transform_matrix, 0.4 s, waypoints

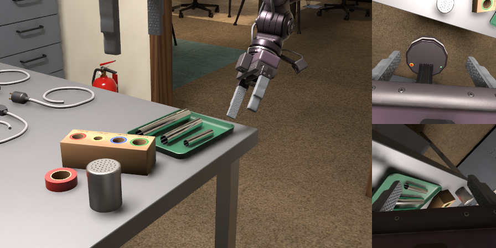R 468 -419 76, 12 64 -76, -59 66 47, 110. L 511 -48 311, 0 0 -100, 0 -100 0, 110. Camera 154 575 482, 38 -84 -39, -91 -41 0
right matrix: -0.801 -0.587 0.116 0.468 -0.389 0.658 0.644 -0.419 -0.455 0.471 -0.756 0.076; gripper: 0.110
left matrix: 1.000 0.000 -0.001 0.511 0.000 -1.000 0.002 -0.048 -0.001 -0.002 -1.000 0.311; gripper: 0.110

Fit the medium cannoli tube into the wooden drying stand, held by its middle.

right matrix: -0.562 -0.824 0.075 0.518 -0.631 0.486 0.605 -0.409 -0.535 0.293 -0.793 0.065
left matrix: 1.000 0.000 0.000 0.511 0.000 -1.000 0.000 -0.048 0.000 0.000 -1.000 0.311
